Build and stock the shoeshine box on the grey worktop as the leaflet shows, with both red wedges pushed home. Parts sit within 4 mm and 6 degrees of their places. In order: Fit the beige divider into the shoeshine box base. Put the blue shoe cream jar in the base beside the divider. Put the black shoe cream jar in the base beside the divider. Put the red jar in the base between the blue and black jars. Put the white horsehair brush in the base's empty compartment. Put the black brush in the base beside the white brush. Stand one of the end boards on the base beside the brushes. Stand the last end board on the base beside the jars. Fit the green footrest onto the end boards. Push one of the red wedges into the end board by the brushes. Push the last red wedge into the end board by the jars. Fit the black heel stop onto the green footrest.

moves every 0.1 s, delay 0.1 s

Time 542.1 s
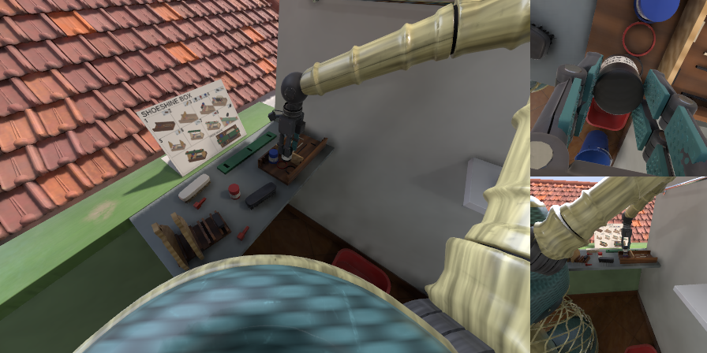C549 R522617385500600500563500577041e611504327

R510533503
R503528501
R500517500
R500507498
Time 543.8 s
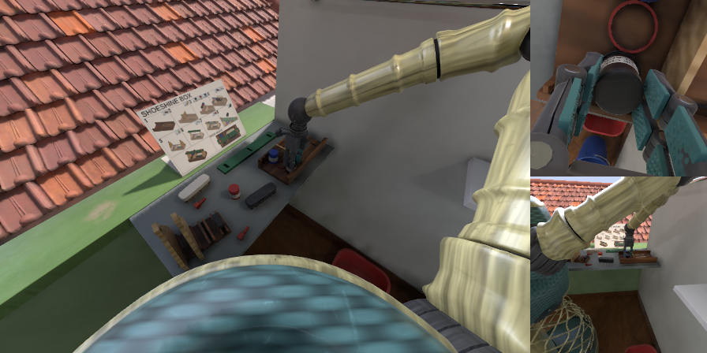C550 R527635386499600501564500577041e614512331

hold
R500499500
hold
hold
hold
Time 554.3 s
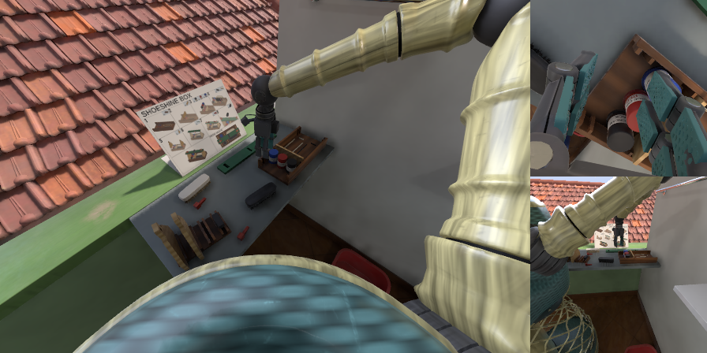C550 R495618385499600501529499596051e595508338

R448499480500473500500e465506515
R448500480500474500500e464508515
R448501480500474500500e462508514
R448502480500473500500e461510513
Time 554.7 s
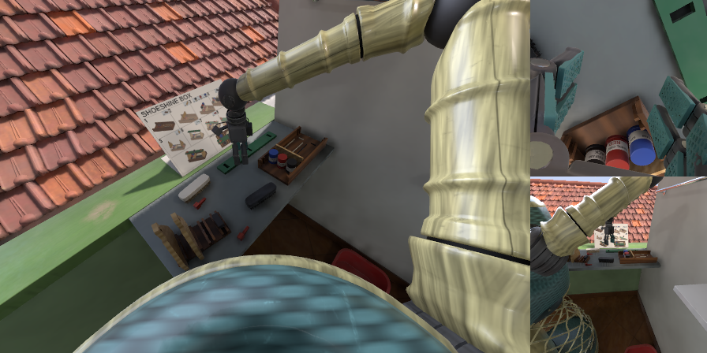C550 R472618377500600501488499599072e580509345

R448501481500473500500e460511512
R449503480500474500500e459512511
R449504481500474500500e458513510
R449507481500474500500e458515509
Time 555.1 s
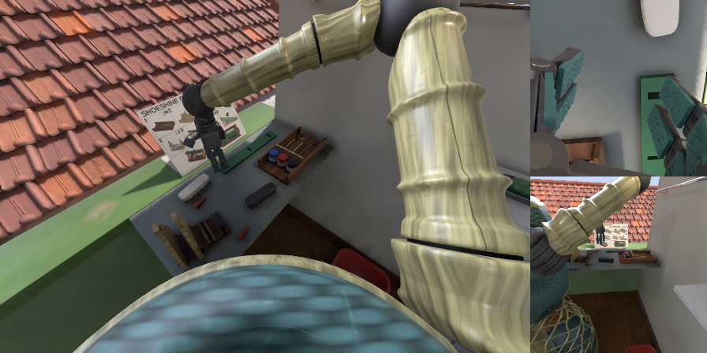C550 R449619368500600500449500586072e561514350

R452509482500475500500e459517508
R459512484500479500500e464517506
R467514487500484501500
R480514492500490501500
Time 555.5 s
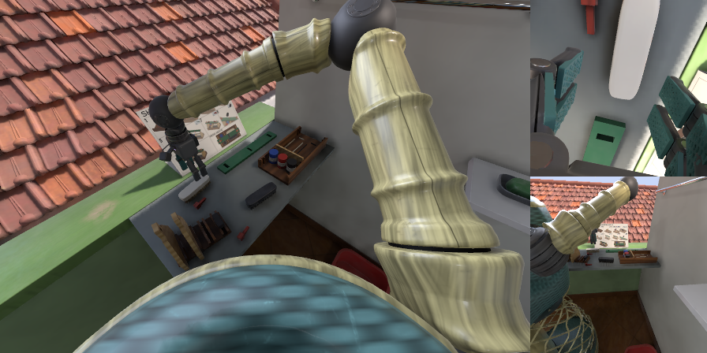C550 R429623361501600500422500563072e543521354

R491512496500495501500
R497508499500498501500
hold
R500500500500500500500
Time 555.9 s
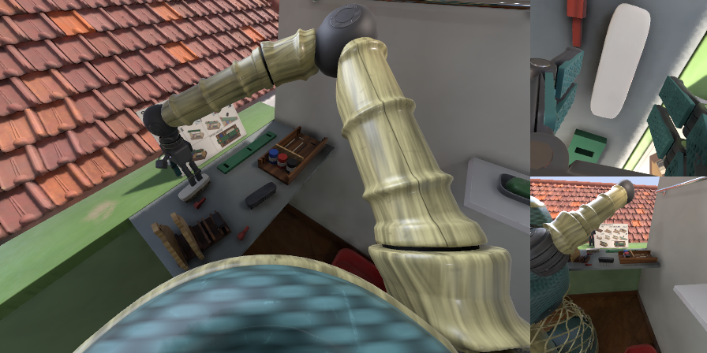C550 R425627359500600500418500557072e537524355

hold
hold
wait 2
R501510500
R501521499500499500500e497512505
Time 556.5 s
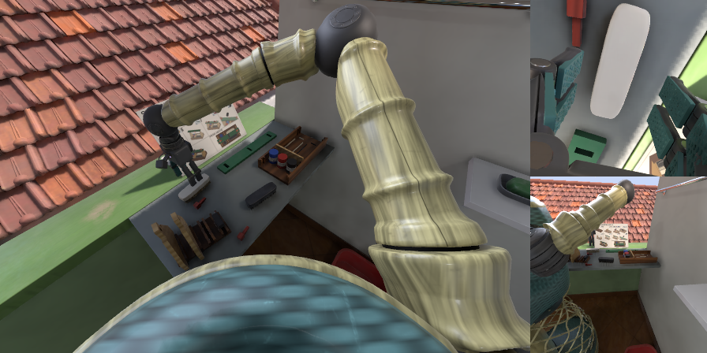C550 R425627359500600500418500557072e537525355

R501527499e496515506
R501528500e495514505
R500522499e495511503
R500514499e496507502
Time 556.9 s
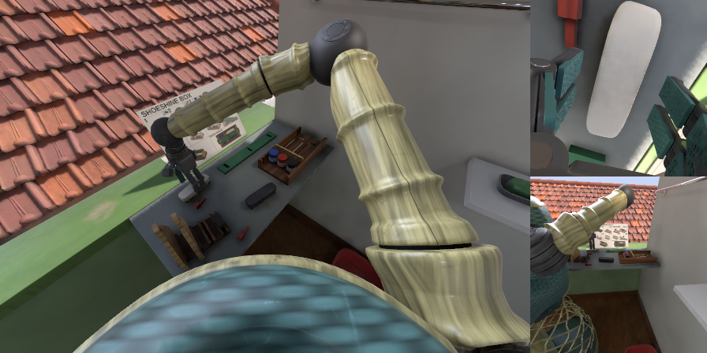C550 R426638359500600500417500556072e535530357

R500507500e498504501
Re499501500
hold
hold
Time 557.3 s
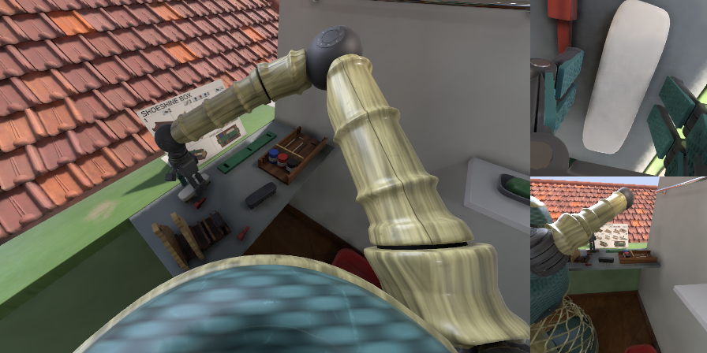C550 R426642359500600500417500556072e534532357

R500500499500500500463
hold
R500500500
hold
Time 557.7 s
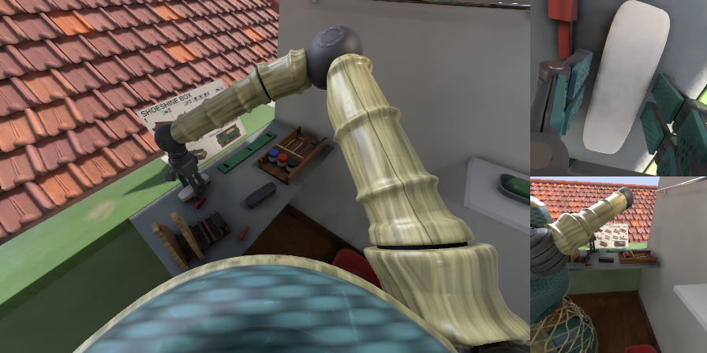C550 R426642359500600500417500556046e534532357

hold
hold
R502489501
R507478504e511490498
R519471512e526488499
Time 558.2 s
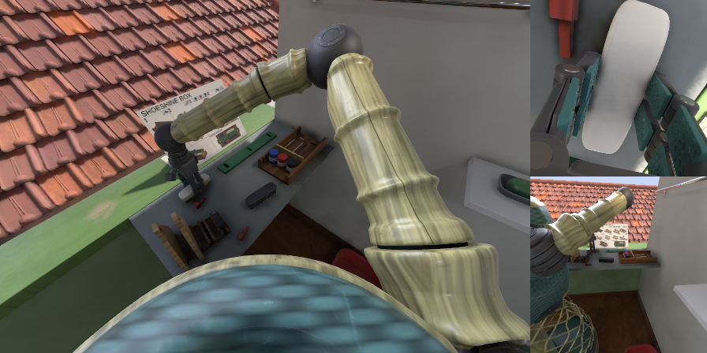C550 R426641359500600500417500556043e535531357

R532471521500501500500e537486498
R541475527e543488498
R544480528500501500500e544492498
R544484528500502499500e543494497
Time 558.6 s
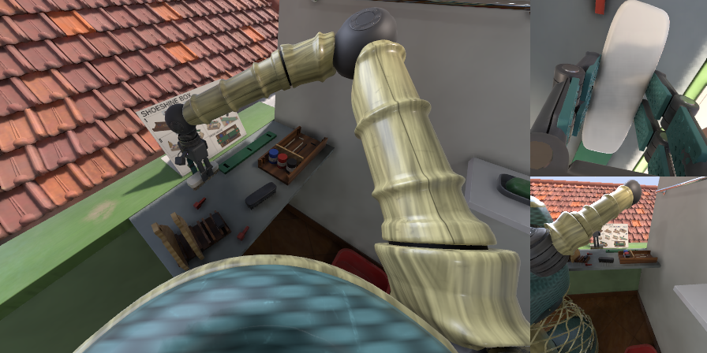C550 R438629367500600500418499557043e550526356

R544487528e541496496
R544488529500501499500e540498495
R545488529500501500500e540498494
R545488529500501500500e539499493
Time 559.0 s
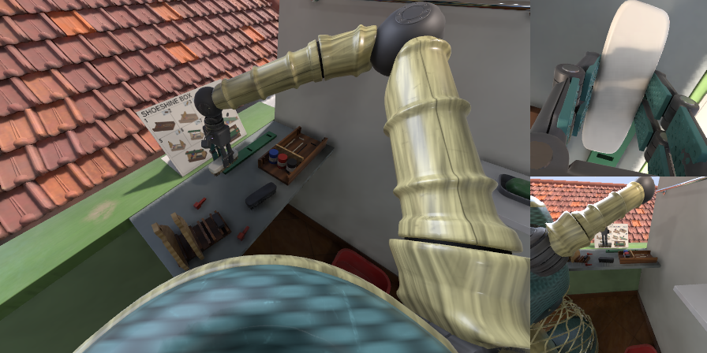C550 R458623380500600500419500559043e569524354

R545488529500501499500e536500492
R545489529500502499500e534502492
R544488529e533501491
R544487529e532500490
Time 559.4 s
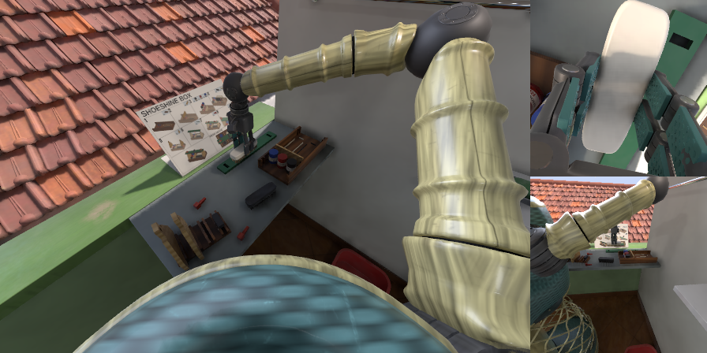C550 R478618393500600500420500560043e586524351

R545488529500501500500e530501490
R545489529500502499500e528502490
R545489529e525503491
R545490529500501499500e524504491
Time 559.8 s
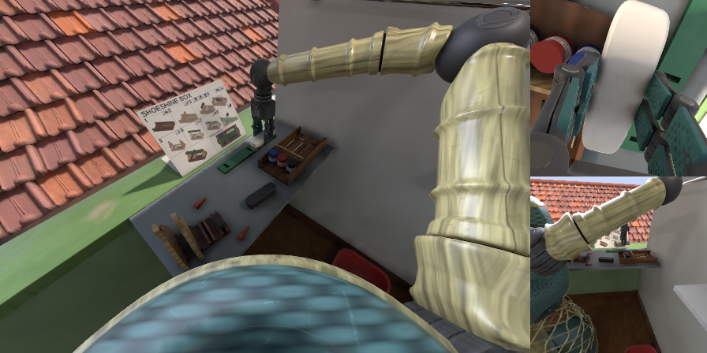C550 R498612406500600500421500562043e599525346

R545492528500501500500e522505492
R545499529501501500500e521508493
R544506529501502499500e517511496
R539520526e514516499
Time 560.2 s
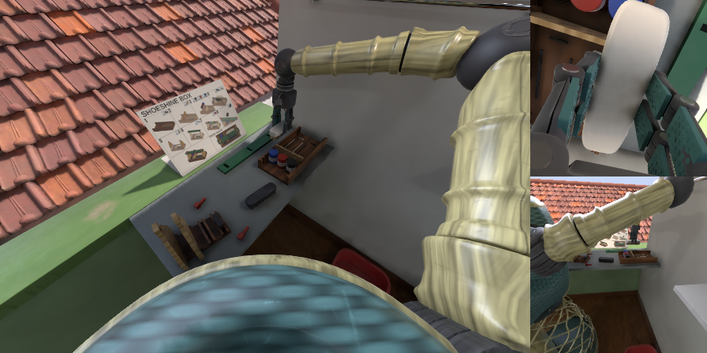C550 R519609419499600500422500563043e609528343

R533531522
R523541514
R513543508e504522506
R505535503
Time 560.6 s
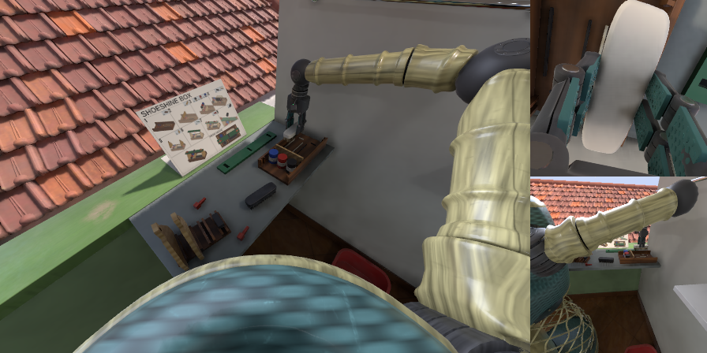C550 R533622428500600500423500564043e614536343

R501522501
R499509500500501500500
hold
R499499499
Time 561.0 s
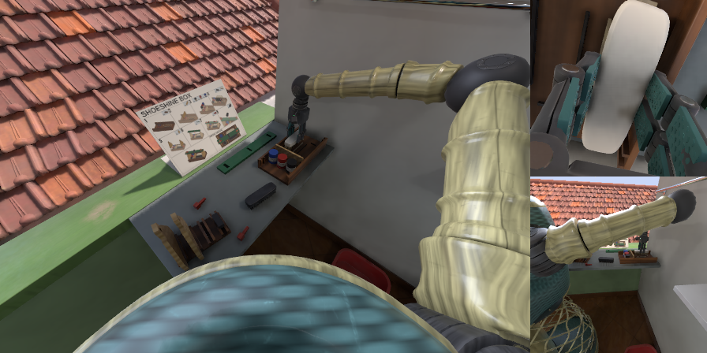C550 R535633429500600500423500564043e614541345

hold
hold
hold
R499503500
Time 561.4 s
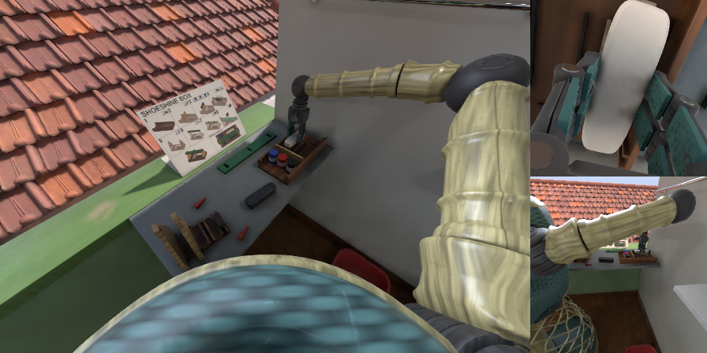C550 R535633429500600500424500565043e614541345

R499506500
R499508500
R500508500
R500507500
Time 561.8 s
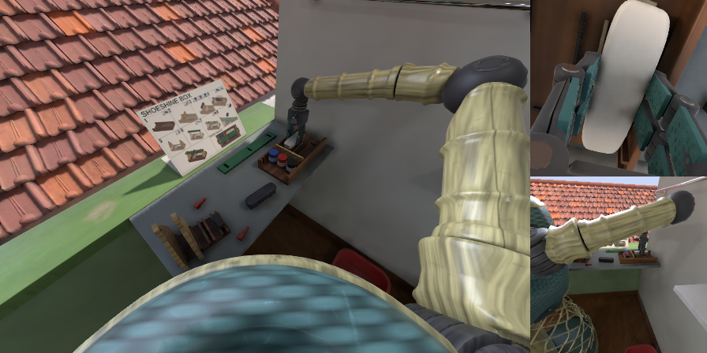C550 R535636429500600500424500565043e614542346

R500506500
hold
hold
hold
R499500499500499500510
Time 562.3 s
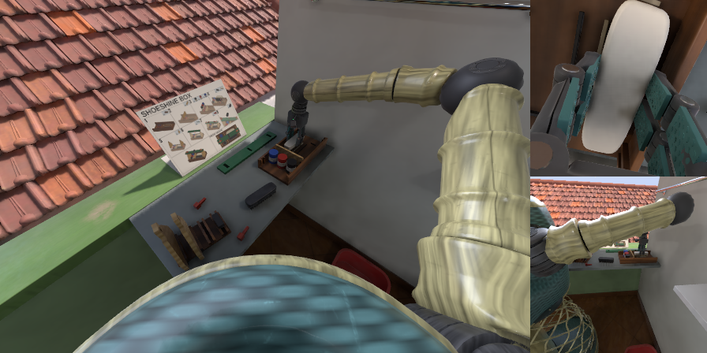C550 R535638430500600500424500565043e613543346

R499500499500499500507
hold
R500499500
hold
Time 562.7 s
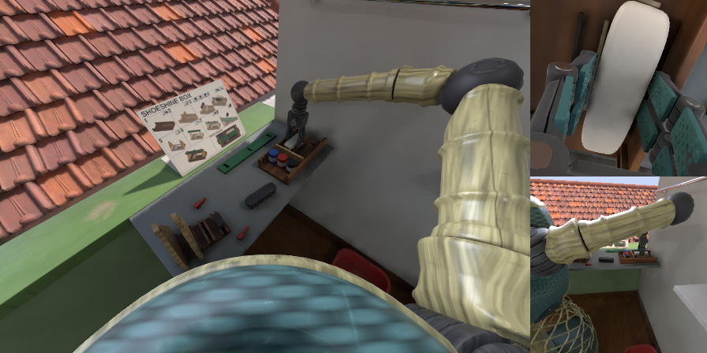C550 R535638429500600500423500564050e613543346

hold
hold
R500491500
R499481498e503493496
R494474489500501500500e505488493
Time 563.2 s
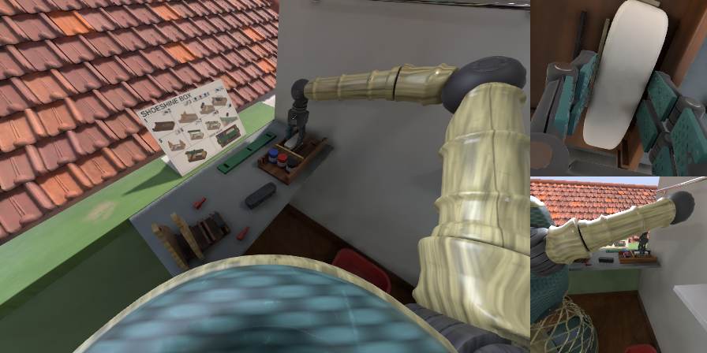C550 R535635429500600500423500564050e613542346

R488472478e506483491
R481476466500502500500e506481490
R477484457500502500500e506483490
R476491453500502500500e505486491
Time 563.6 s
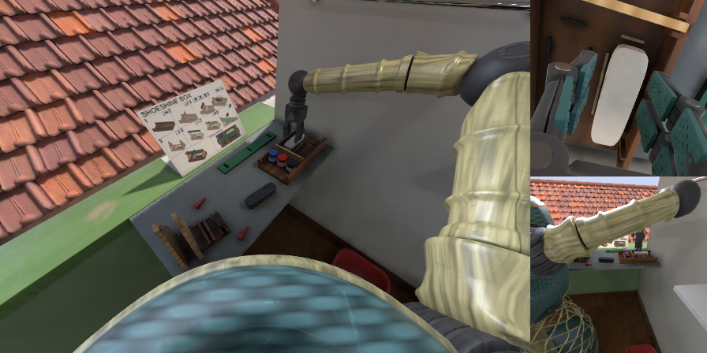C550 R529625418500600500425500566050e616536342

R475494453500502500522e503487493
R475498452499502500500e500488495
R475498452499503500500e498488496
R474499451e496489497
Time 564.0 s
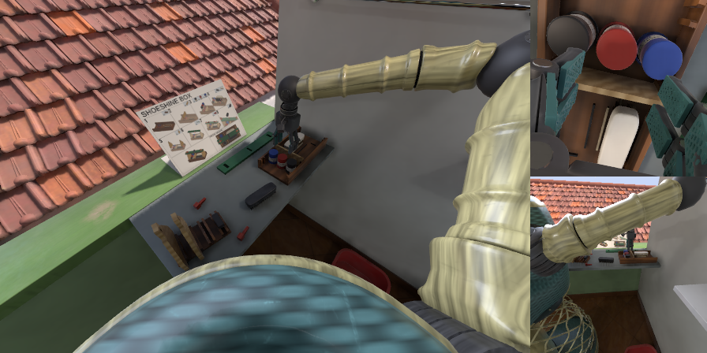C550 R518623397500600501427500568072e617529339

R474499452499502501500e493489499
R475500452499502501500e491489500
R475501452499502500500e489489501
R474501451499503500500e485490503
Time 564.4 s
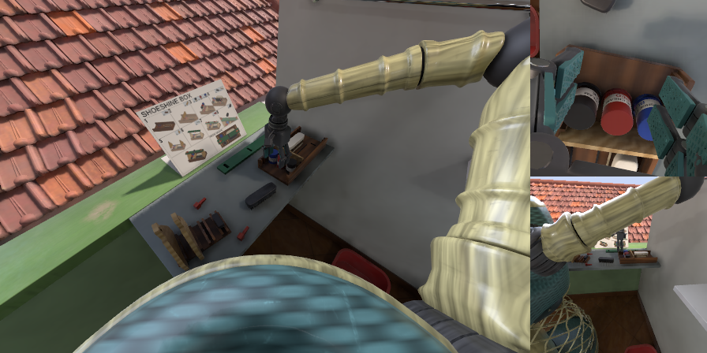C550 R507623376500600501429499570072e615524338

R474502452e483490504
R476505454499502500500e481490505
R478507459499502500500e480494507
R484509471e484497507
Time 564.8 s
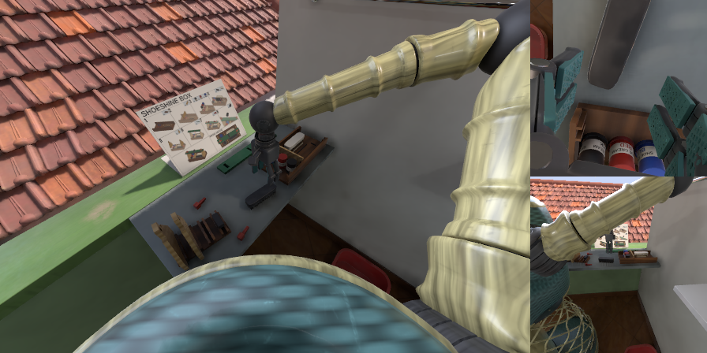C550 R497624355501600501432500573072e607519339

R491510484500501501500
R497506493
hold
R499500500499500500500
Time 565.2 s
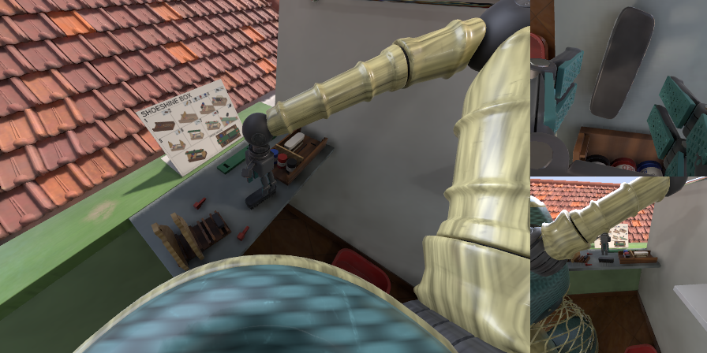C550 R493627349500600501433499574072e602518341

hold
hold
hold
R501505501500501500500
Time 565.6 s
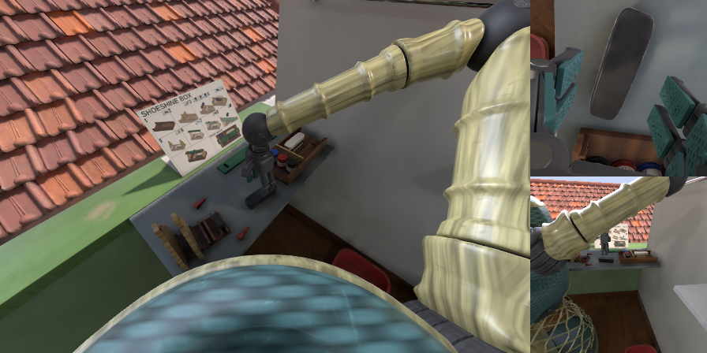C550 R493628349500600500433500574072e602518342

R501513502500502500500
R500520502500503500500
R501524501500503500500e496513508
R500522501e497514508
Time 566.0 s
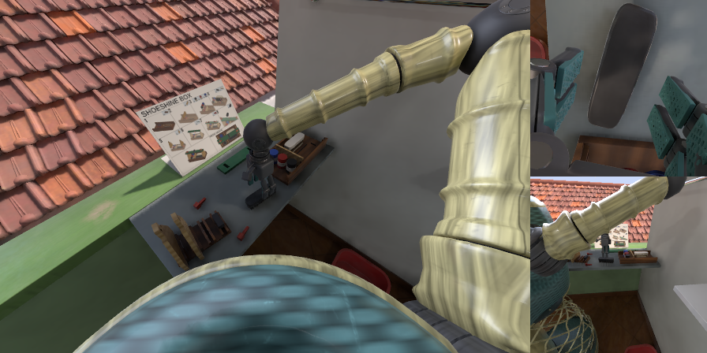C550 R494634350500600500435500576072e601520343

R500518500e496510507
R500514500
R500509500
R500504500
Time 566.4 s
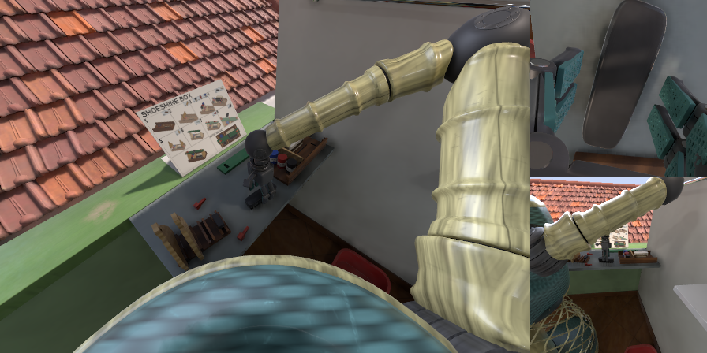C550 R494642350500600500436500577072e599525346

R500501499
hold
R499500500500500500463
hold
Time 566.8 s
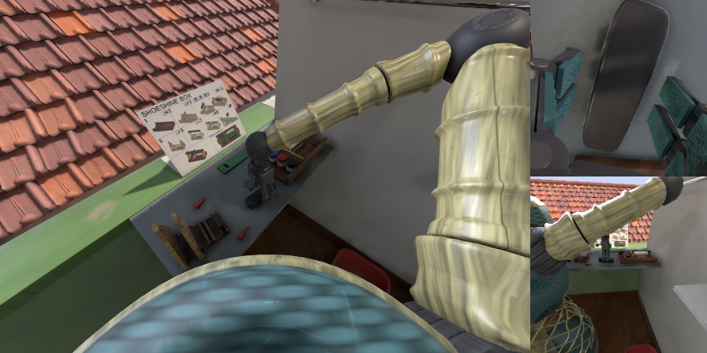C550 R494642350500600500436500577072e599525347

hold
hold
hold
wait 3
R500489499
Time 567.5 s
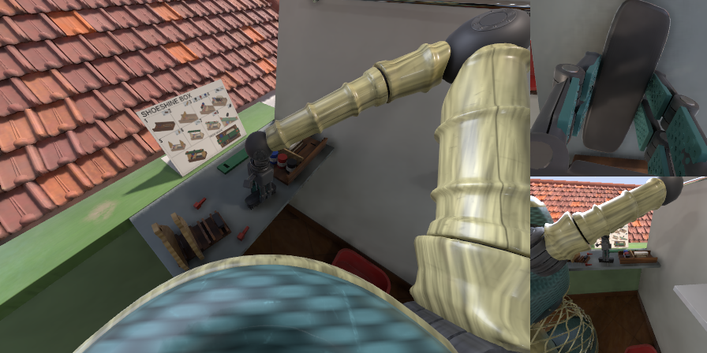C550 R494642350500600500436500577043e598525347

R500477499e507489492
R500463500e511484487
R502454503e513480483
R507453510e518483482
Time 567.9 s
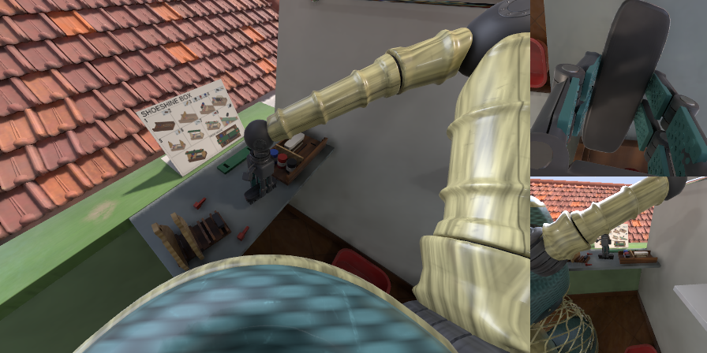C550 R494630350500600500436500577043e601521343

R515460518500499500500
R524476529500498500500
R530489537500497500500e527508489
R532497540500497499500e525514493
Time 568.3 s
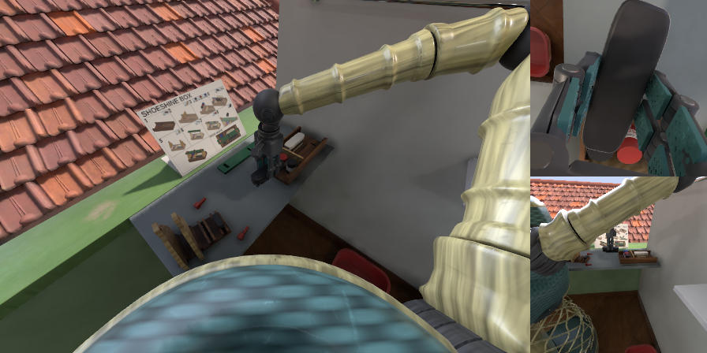C549 R502616360499600500434500575043e611516336

R533500541500497499500e522513493
R532500540500497499500e519512494
R532499540501497500500e517512494
R532500540501497500500e515511495
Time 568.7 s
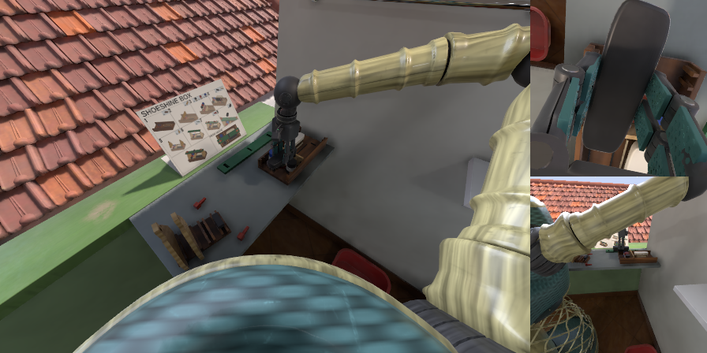C550 R516615378500600499430500572043e621522332

R533500540501497499500e513511496
R532500541501497499500e510510498
R532500540501497499500e508510499
R532500540501497500500e507511500
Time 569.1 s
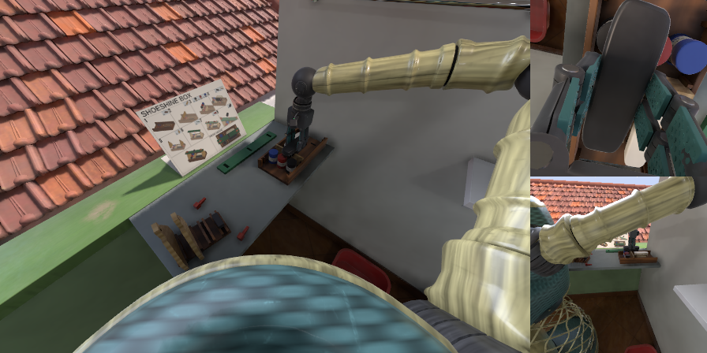C550 R531615396500600500427500568043e627527330

R532501540501497500500e505510501
R530507537500497499500e502512504
R526517533500498499500
R517530524501498500500
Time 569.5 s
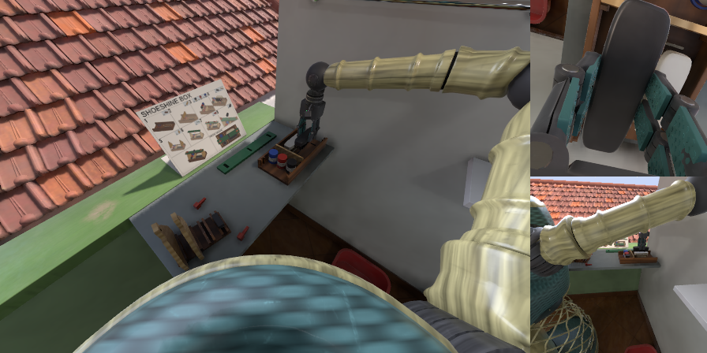C550 R545618412500600499424501565043e630532331

R509537513
R503531504
R499520500e499511505
R498508499
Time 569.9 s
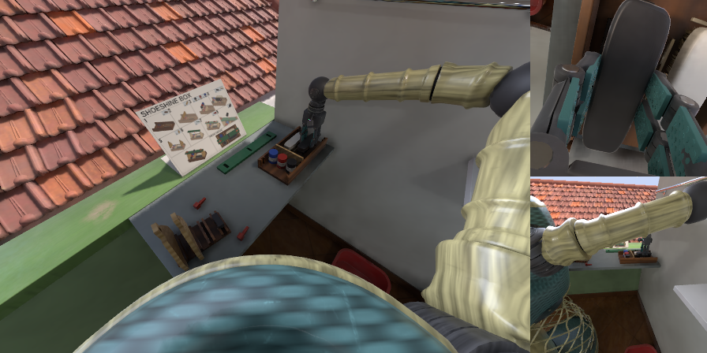C550 R549632418500600500423500564043e629539334

hold
hold
hold
hold
R499503500
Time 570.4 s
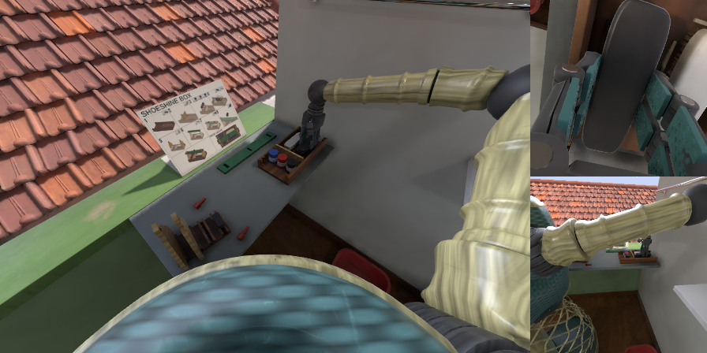C550 R549633418500600500423500564043e629540334

R499506500
R500508500
R500507500
R499507499
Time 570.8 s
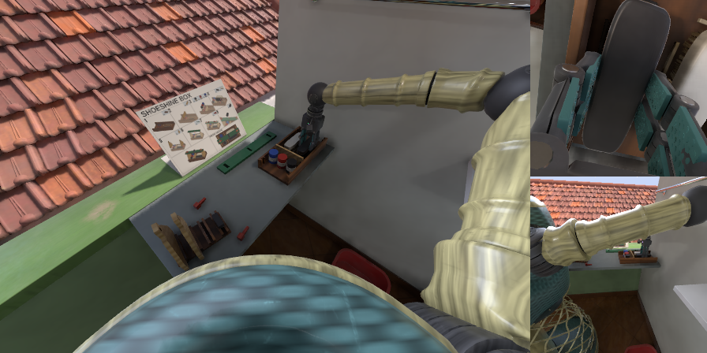C550 R549636418500600500423500564043e629541335

R499505500
R499503500
hold
hold
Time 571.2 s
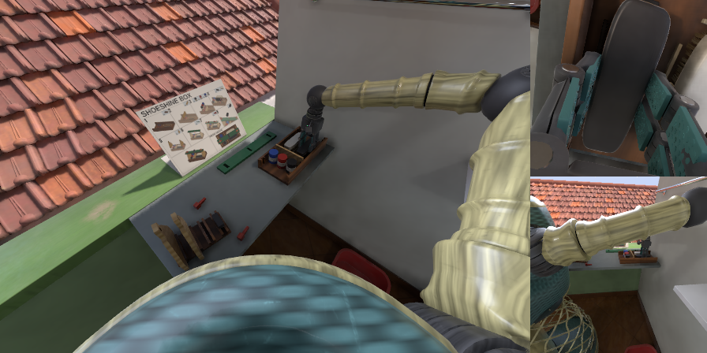C550 R549638418499600500423500564043e629542336

hold
R500499500500500499510
R500499500500500499507
hold
hold
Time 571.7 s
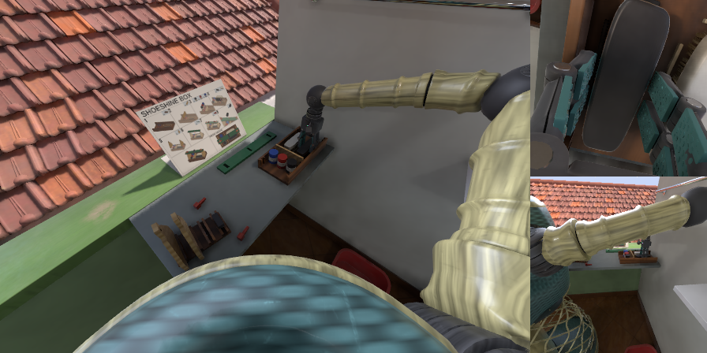C550 R549638418500600500423500564050e628542336

hold
hold
R499491499
R498482498500501500500
R492478492500504500500e502491495
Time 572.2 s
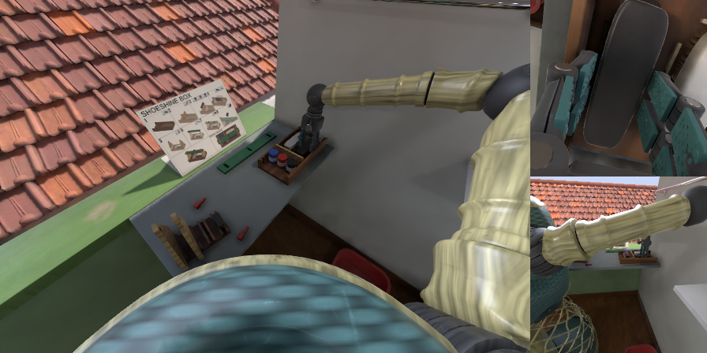C550 R549635417500600500423500564050e628541335

R484479484500507500500
R474480475500511500500
R466480467500515500482
R462482463500517500500e491481499
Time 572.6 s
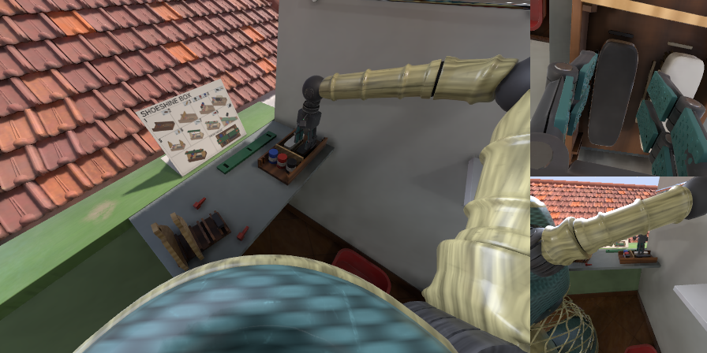C550 R540626409500600500433500574050e628535333

R462484462500517500500e490483500
R463486463499517501500e486482501
R462487463499517501500e484481501
R461487462500517500500e481480502
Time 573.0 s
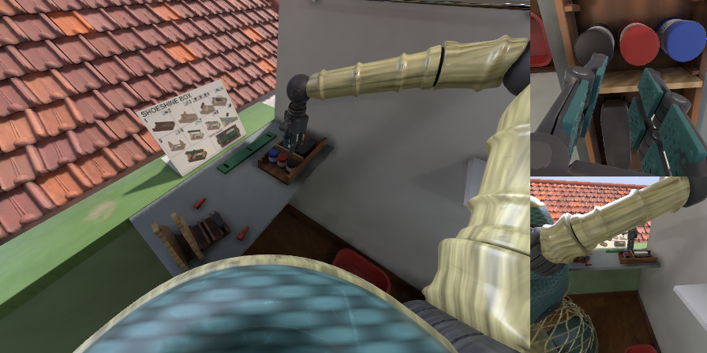C550 R524620393500600500454500589032e623526333

R461488462500517500500e479479503
R461488462499518501500e477478503
R462488462499518501500e475478502
R462488463499517501500e472478502
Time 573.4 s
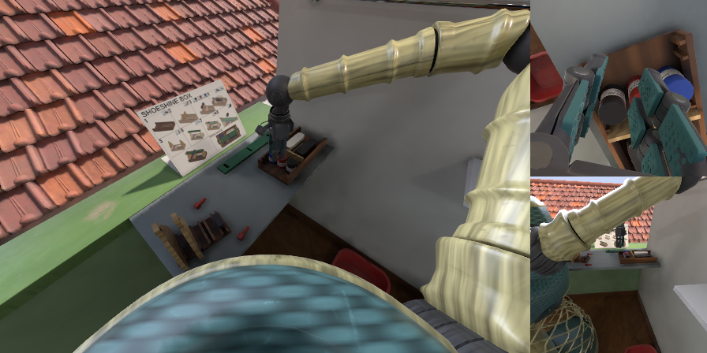C550 R507615376500600501480499598032e614517334

R461488462499517500500e470477501
R461488462500517500500e468476500
R461489462500517501500e466476499
R462488462499518501500e465476498
